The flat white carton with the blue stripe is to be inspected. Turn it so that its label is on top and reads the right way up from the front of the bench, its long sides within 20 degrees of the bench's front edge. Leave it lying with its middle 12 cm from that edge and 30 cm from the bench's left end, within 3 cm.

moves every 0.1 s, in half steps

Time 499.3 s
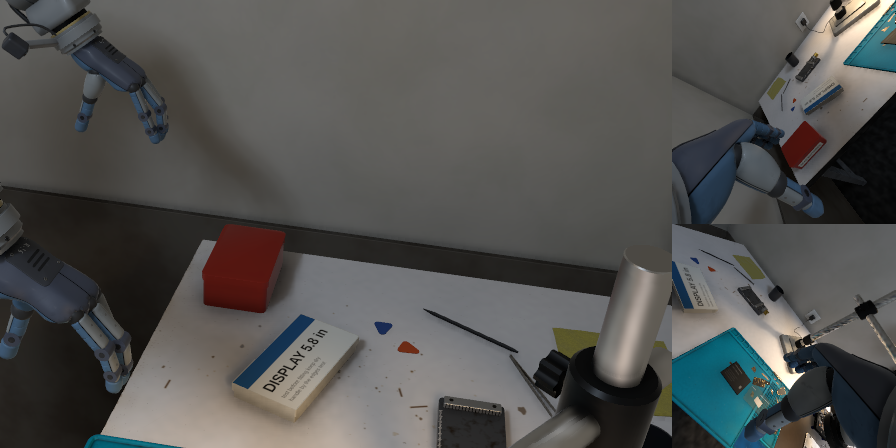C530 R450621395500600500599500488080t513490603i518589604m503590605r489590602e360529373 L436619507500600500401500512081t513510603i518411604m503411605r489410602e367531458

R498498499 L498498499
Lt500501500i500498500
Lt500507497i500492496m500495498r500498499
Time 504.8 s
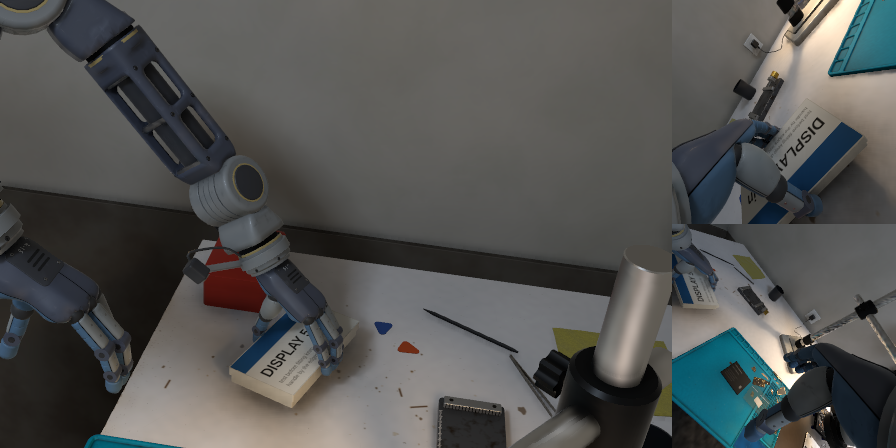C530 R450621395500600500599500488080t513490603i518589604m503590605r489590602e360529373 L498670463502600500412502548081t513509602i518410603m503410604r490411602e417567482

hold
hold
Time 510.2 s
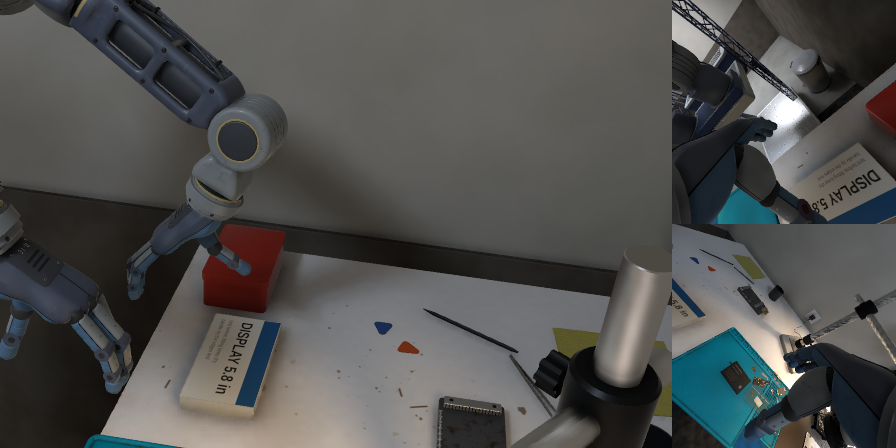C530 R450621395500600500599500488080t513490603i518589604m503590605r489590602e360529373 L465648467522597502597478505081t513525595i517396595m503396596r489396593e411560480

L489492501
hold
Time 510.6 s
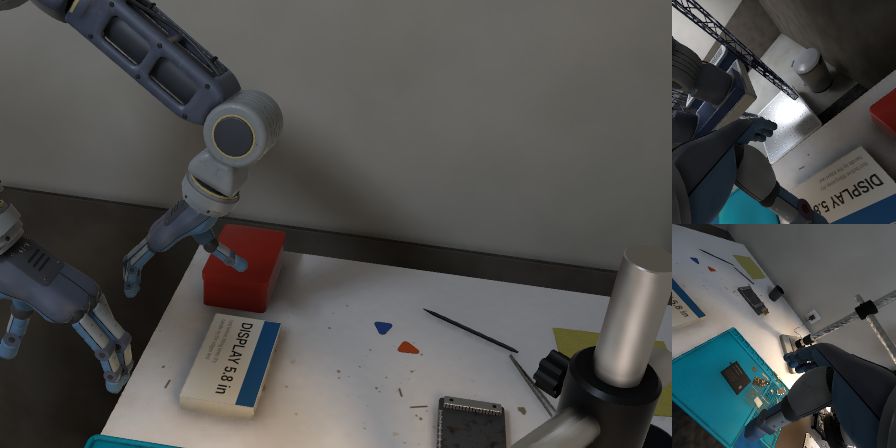C530 R450621395500600500599500488080t513490603i518589604m503590605r489590602e360529373 L465648467522597501597478506081t513525594i517396595m503396596r489396593e410559480

hold
hold
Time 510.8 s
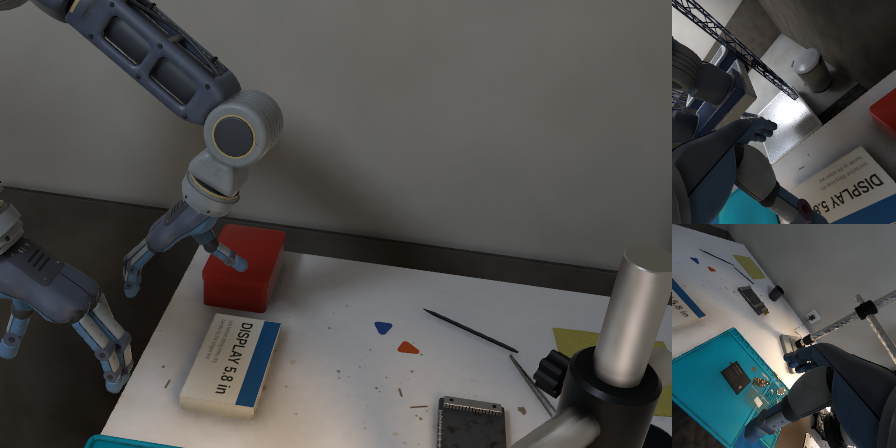C530 R450621395500600500599500488080t513490603i518589604m503590605r489590602e360529373 L465648467522598501597478506081t513525594i517396595m503396596r489396593e410559480

hold
hold
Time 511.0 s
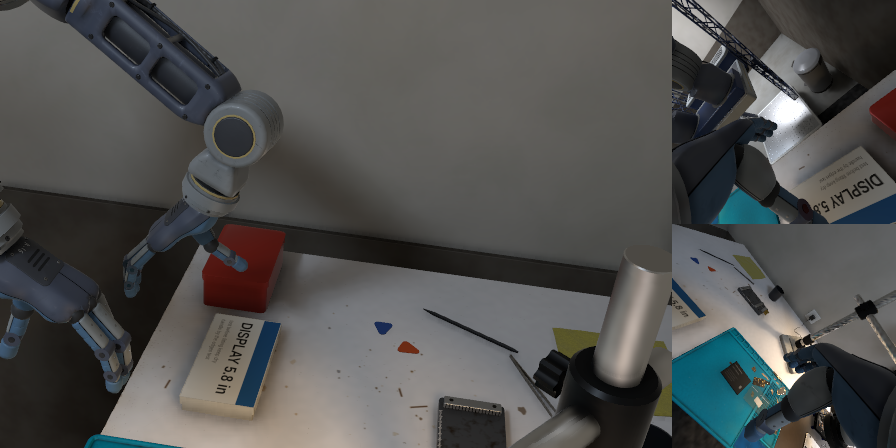C530 R450621395500600500599500488080t513490603i518589604m503590605r489590602e360529373 L465648467522598501597478506081t513525594i517396595m503396596r489396593e410559480

hold
hold
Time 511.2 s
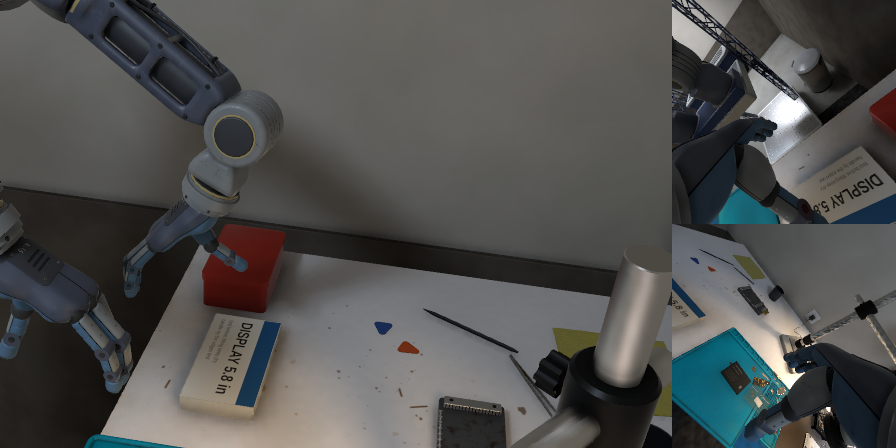C530 R450621395500600500599500488080t513490603i518589604m503590605r489590602e360529373 L465648467522598501597478506081t513525594i517396595m503396596r489396593e410559480

hold
hold
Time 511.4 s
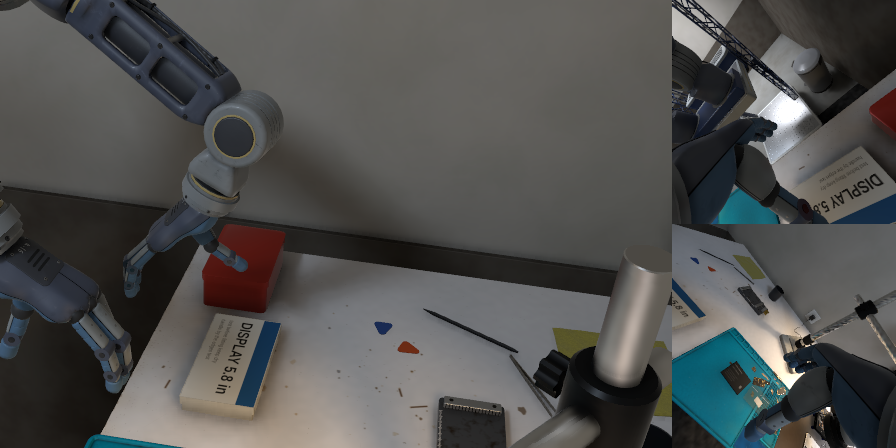C530 R450621395500600500599500488080t513490603i518589604m503590605r489590602e360529373 L465648467522598501597478506081t513525594i517396595m503396596r489396593e410559480

hold
hold
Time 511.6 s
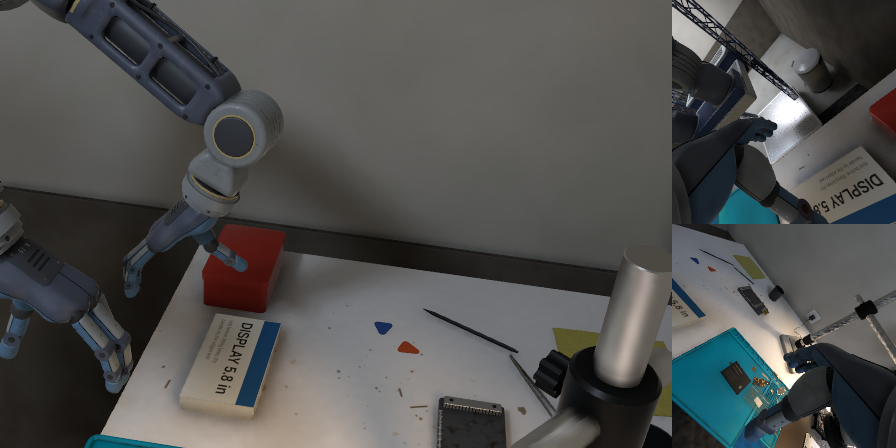C530 R450621395500600500599500488080t513490603i518589604m503590605r489590602e360529373 L465648467522598501597478506081t513525594i517396595m503396596r489396593e410559480

hold
hold
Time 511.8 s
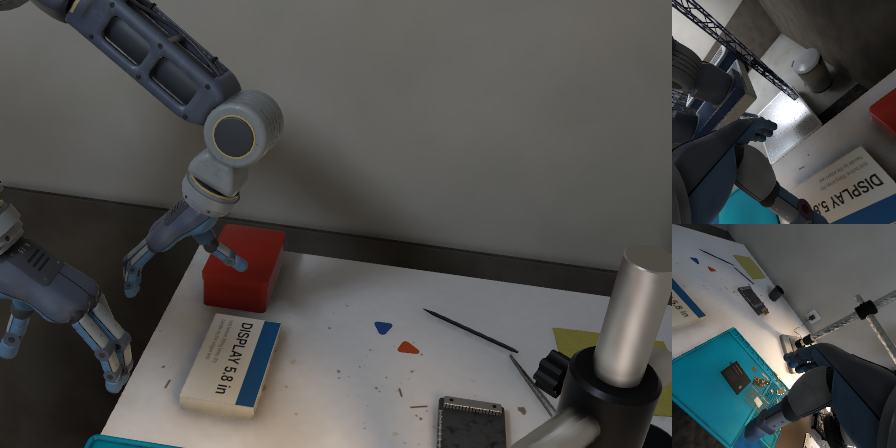C530 R450621395500600500599500488080t513490603i518589604m503590605r489590602e360529373 L465648467522598501597478506081t513525594i517396595m503396596r489396593e410559480

done
